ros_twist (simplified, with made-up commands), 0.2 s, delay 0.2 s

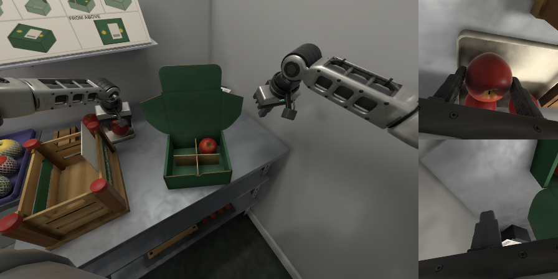R 587 -64 174, 35 17 -92, -46 89 -2, 0. L 539 507 48, 18 31 -93, -64 76 13, 69. Base. Head 13 46. Camera 119 18 497, 68 15 -72, 22 -98 0

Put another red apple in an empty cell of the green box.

right_twist: {linear: {x: 0.000, y: 0.000, z: 0.000}, angular: {x: 0.00, y: 0.00, z: 0.00}}
right_gripper: {position: 0.004}
left_twist: {linear: {x: -0.009, y: -0.024, z: 0.110}, angular: {x: 0.03, y: -0.03, z: -0.18}}
left_gripper: {position: 0.065}
cmd_vel: {linear: {x: 0.000, y: 0.000}, angular: {z: 0.00}}
head: {pan: 0.00, tilt: 0.00}
